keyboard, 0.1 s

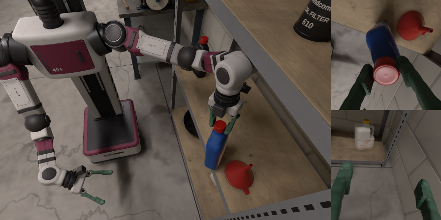R -239 768 148, 88 47 -9, -8 -5 -100, 100. L 185 507 287, 10 98 -17, 76 -18 -63, 38. Camera 1373, 0 82 57, 100 -1 0

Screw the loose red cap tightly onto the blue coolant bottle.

R> f1 i1 e1 L> a12 f1 s20 e2 x10
